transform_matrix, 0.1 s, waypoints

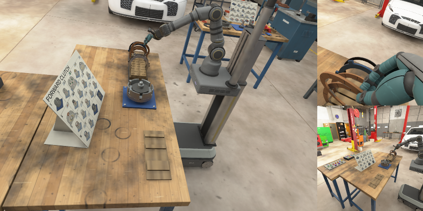R 541 -113 1055, 50 -5 -87, -3 -100 4, 0, tips 13 30 105, 18 40 101, 6 41 100. Base. Camera 687 1273 1660, -19 -75 -63, -98 10 17
matrix: 0.866 -0.025 0.499 0.541 0.000 -0.999 -0.050 -0.113 0.500 0.044 -0.865 1.055; gripper: 0.000; thumb: 0.013 0.030 0.105; index: 0.018 0.040 0.101; middle: 0.006 0.041 0.100
base: 0.000 0.000 0.000

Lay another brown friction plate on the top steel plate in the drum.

matrix: 0.863 -0.025 0.505 0.542 -0.001 -0.999 -0.047 -0.105 0.506 0.040 -0.862 1.096; thumb: 0.015 0.046 0.100; index: 0.017 0.034 0.098; middle: 0.004 0.035 0.096
